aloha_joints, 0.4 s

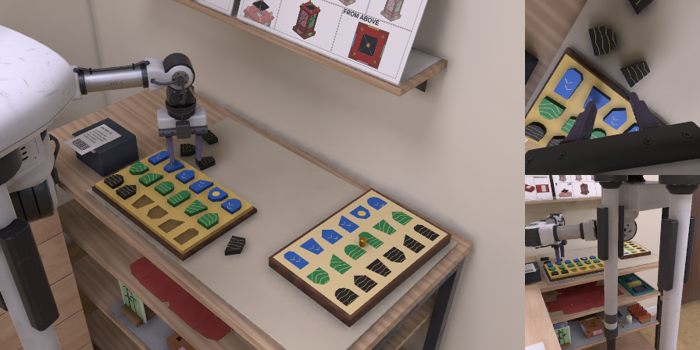R joints -61 86 91 104 -86 -90 95, 729 70 863, -1 -1 -100, 65 -76 0, 53. Torso joints 637. Base. Camera -192 -720 1722, 68 42 -61, 53 -85 1
[-1.057, 1.497, 1.594, 1.822, -1.503, -1.568, 1.665, 0.48, 0.637, 0.000, 0.000, 0.000]

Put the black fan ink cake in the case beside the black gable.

[-0.914, 1.468, 1.580, 1.630, -1.467, -1.562, 1.403, 0.48, 0.638, 0.000, 0.000, 0.000]
